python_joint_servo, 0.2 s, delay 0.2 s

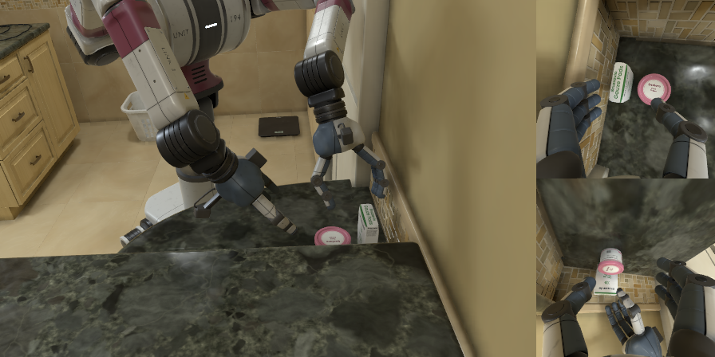R joints 131 14 -4 90 -133 43 -30, 600 -223 125, 20 56 -81, -94 34 0, 88, tips 0 -54 145, 23 52 147, 0 52 146, -23 52 146. L joints 106 -5 60 63 -88 -51 121, 680 -95 129, 48 -13 -87, -61 -76 -22, 73, tips 0 47 145, 23 -44 147, 0 -44 147, -23 -44 147. Torso joints 255. Camera 1075 -673 626, -62 56 -55, 70 71 -6
right.servo_j([2.285, 0.246, -0.063, 1.579, -2.323, 0.756, -0.523])
right.gripper.move(0.088)
right.move_thumb(0.000, -0.054, 0.145)
right.move_index(0.023, 0.052, 0.147)
right.move_middle(0.000, 0.052, 0.146)
right.move_ring(-0.023, 0.052, 0.146)
left.servo_j([1.847, -0.095, 1.047, 1.095, -1.535, -0.889, 2.111])
left.gripper.move(0.073)
left.move_thumb(0.000, 0.047, 0.145)
left.move_index(0.023, -0.044, 0.147)
left.move_middle(0.000, -0.044, 0.147)
left.move_ring(-0.023, -0.044, 0.147)
torso.move(0.255)

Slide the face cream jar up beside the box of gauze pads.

right.servo_j([2.282, 0.246, -0.062, 1.578, -2.322, 0.754, -0.524])
right.move_index(0.023, 0.051, 0.147)
right.move_middle(0.000, 0.053, 0.147)
right.move_ring(-0.023, 0.052, 0.147)
left.servo_j([1.973, -0.054, 1.092, 1.316, -1.551, -0.953, 2.266])
left.move_thumb(0.000, 0.046, 0.145)
left.move_middle(0.000, -0.045, 0.147)
left.move_ring(-0.023, -0.044, 0.146)
